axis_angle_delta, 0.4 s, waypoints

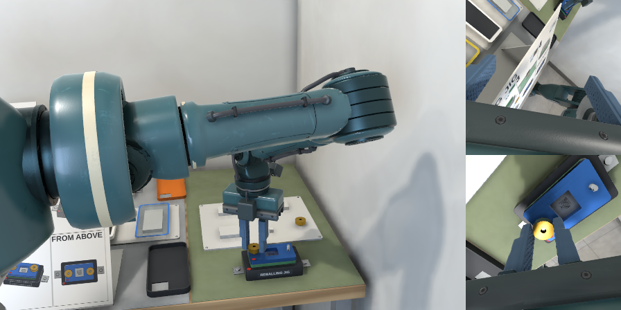R 313 -456 911, 0 0 -100, -55 -84 0, 25. L 426 35 1211, -11 -73 -68, -87 -26 41, 110. Base. Camera -497 -271 1435, 91 -17 -37, -20 -98 -4

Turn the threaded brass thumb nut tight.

right position: 0.0 0.0 0.0; rotation: 0.00 0.00 -1.00 51.8; gripper: 0.0
left position: 0.0 0.0 0.0
